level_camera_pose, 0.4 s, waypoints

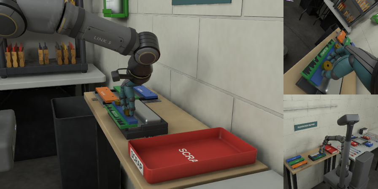R -37 277 810, 1 100 0, -35 0 94, 32, tips 12 17 104, 21 62 105, 5 62 105. Base. Camera 342, 0 27 96, 100 0 0
R491569452501600500465500594032t500500500i500500500m500500500 B500500500

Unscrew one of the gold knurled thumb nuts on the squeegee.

R490569452500600500567500575034t500499500i499500500m501501500
